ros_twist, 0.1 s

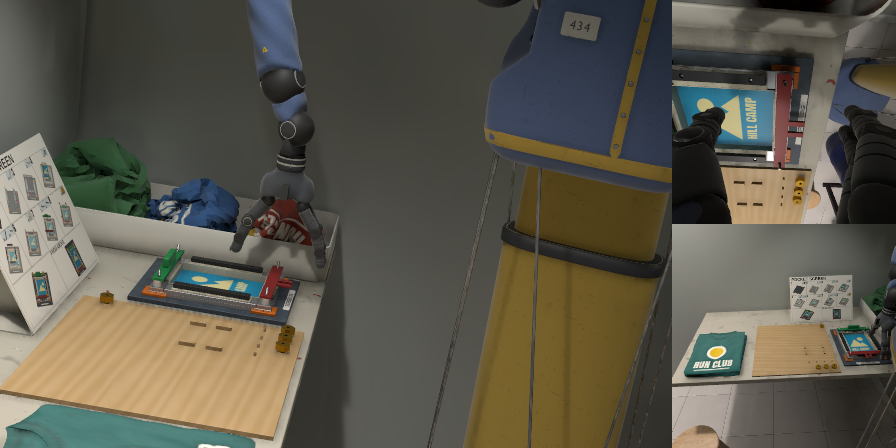R 64 -593 101, 1 1 -100, -30 95 0, 152, tips 0 -91 176, 15 90 178, -15 90 178. Camera 2032 233 803, -90 -33 -28, -38 91 15

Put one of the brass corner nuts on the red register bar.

twist: {linear: {x: 0.000, y: 0.000, z: 0.000}, angular: {x: 0.00, y: 0.00, z: 0.00}}
gripper: {position: 0.152}
thumb: {thumb_x: 0.000, thumb_y: 0.058, thumb_z: 0.013}
index: {index_x: 0.000, index_y: -0.041, index_z: 0.000}
middle: {middle_x: 0.000, middle_y: -0.041, middle_z: 0.000}
